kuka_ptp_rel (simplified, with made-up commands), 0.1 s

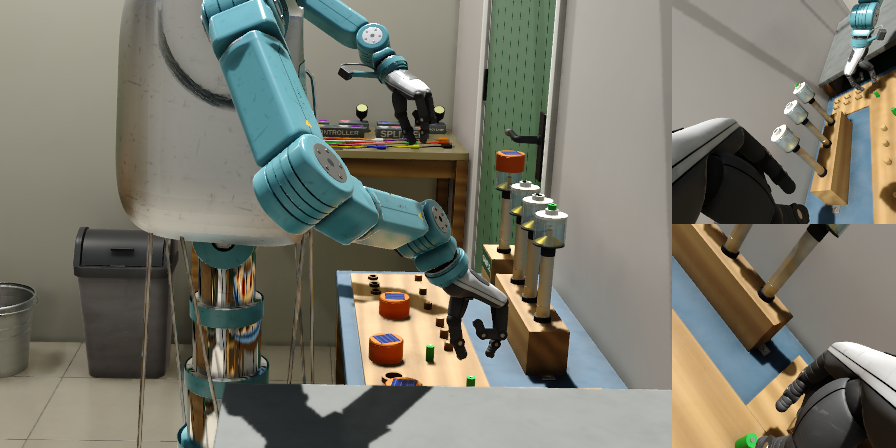R joints 27 55 -66 111 11 -48 60, 390 -234 837, 0 0 -100, 97 22 0, 16, tips 15 25 124, 15 69 126, 6 44 74. L joints 28 101 -51 130 126 -18 -54, 343 293 1064, 17 -20 -97, -60 76 -26, 6, tips 15 -32 124, 16 -62 126, 6 -43 74. Torso joints 411. Base. Camera 134 -1652 1404, 3 97 -26, 100 -2 3

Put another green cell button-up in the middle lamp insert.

R: PTP_REL {A1 -0.46, A2 -0.07, A3 0.17, A4 -0.47, A5 -0.43, A6 0.58, A7 0.47}
R: GRIP(16.0)
L: GRIP(5.8)
